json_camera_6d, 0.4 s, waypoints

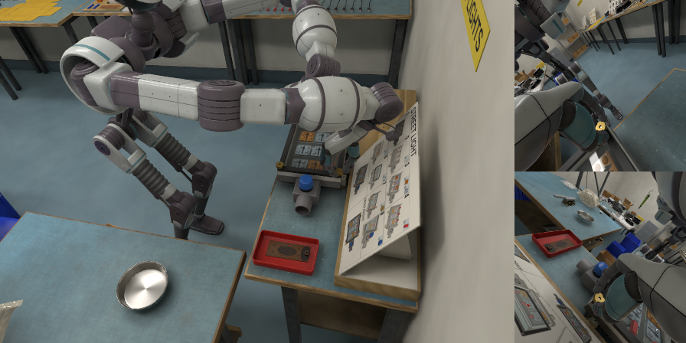R 257 -7 1164, 12 70 71, -99 11 6, 15, tips 21 38 152, 34 74 154, 8 73 154. L 141 -208 1380, 11 71 69, 86 28 -42, 17, tips 22 -38 153, 33 -74 154, 9 -75 155. Base. Camera 1769, -12 -69 -71
{"right": {"position": [0.257, -0.007, 1.164], "rotation": [0.033, 0.710, -0.703, -0.993, 0.106, 0.060], "gripper": 0.015, "thumb": [0.021, 0.038, 0.152], "index": [0.034, 0.074, 0.154], "middle": [0.008, 0.073, 0.154]}, "left": {"position": [0.141, -0.208, 1.380], "rotation": [0.500, -0.641, 0.583, 0.860, 0.284, -0.424], "gripper": 0.017, "thumb": [0.022, -0.038, 0.153], "index": [0.033, -0.074, 0.154], "middle": [0.009, -0.075, 0.155]}, "base": [0.000, 0.000, 0.000]}

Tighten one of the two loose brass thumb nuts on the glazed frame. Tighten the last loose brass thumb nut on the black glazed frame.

{"right": {"position": [0.257, -0.007, 1.163], "rotation": [-0.065, 0.721, -0.689, -0.991, 0.035, 0.129], "gripper": 0.000, "thumb": [0.022, 0.059, 0.146], "index": [0.032, 0.064, 0.150], "middle": [0.008, 0.062, 0.149]}, "left": {"position": [0.140, -0.209, 1.379], "rotation": [0.769, -0.518, 0.374, 0.627, 0.503, -0.595], "gripper": 0.002, "thumb": [0.023, -0.060, 0.145], "index": [0.032, -0.065, 0.151], "middle": [0.008, -0.064, 0.150]}, "base": [0.000, 0.000, 0.000]}
